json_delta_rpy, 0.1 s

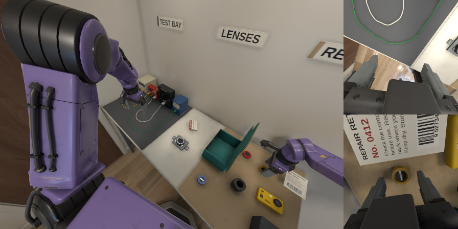R 514 -319 40, -1 0 -100, -96 29 1, 68. L 455 408 207, 0 0 -100, 0 -100 0, 94. Base. Camera 122 34 657, 62 30 -73, 43 -90 0

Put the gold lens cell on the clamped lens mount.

{"right": {"position": {"x": 0.4, "y": 0.2, "z": -2.8}}}
